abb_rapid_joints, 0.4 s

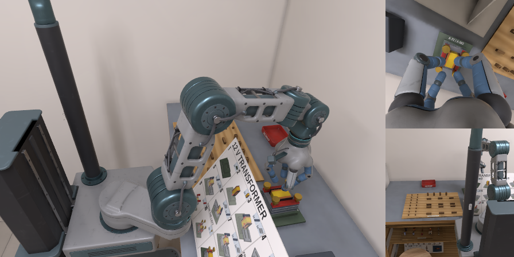R joints 30 -40 11 99 0 70 -58, 565 -19 162, 0 0 -100, 37 93 0, 34, tips 0 -26 157, 27 0 158, 0 26 157, -26 0 157. Torso joints 576. Base. Camera 186 -508 764, 13 79 -60, 99 -15 2
MoveAbsJ [30.4,-40.5,11.0,99.1,-0.2,69.7,-58.2], vmax, fine, tool0;
g_MoveTo 33.7;
Set_thumb [0.0,-26.3,157.4];
Set_index [26.6,0.0,157.6];
Set_middle [0.0,26.4,157.4];
Set_ring [-26.1,0.0,157.1];
Set_torso [576.1];
Set_base [0.0,0.0,0.0];

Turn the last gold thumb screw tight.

MoveAbsJ [37.0,-47.7,11.2,100.6,-0.4,68.2,-110.0], vmax, fine, tool0;
g_MoveTo 33.5;
Set_thumb [0.0,-26.1,156.9];
Set_index [26.6,0.0,157.0];
Set_middle [0.0,26.9,157.0];
Set_ring [-25.8,0.0,157.0];
Set_base [0.1,0.0,0.0];
